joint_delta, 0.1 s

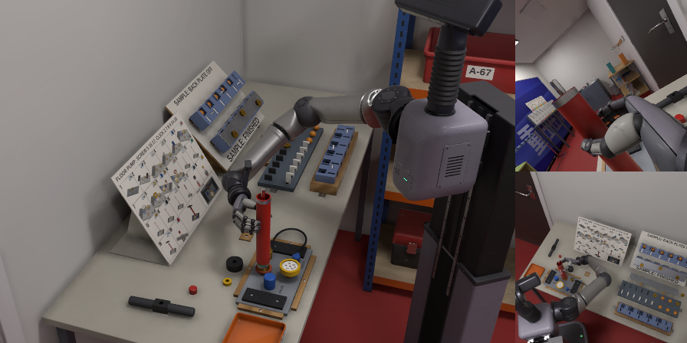R joints 60 57 86 73 1 -70 -35, 440 -127 189, -57 82 -5, 82 57 -1, 33, tips 12 12 105, 18 58 105, 3 58 105, -11 59 102. Torso joints 828. Base. Camera 814 1074 1126, -25 -81 -53, -96 29 0

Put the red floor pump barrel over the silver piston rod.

R496496499493501497496485t500509499i500497499m500497499r500499500 B500500500
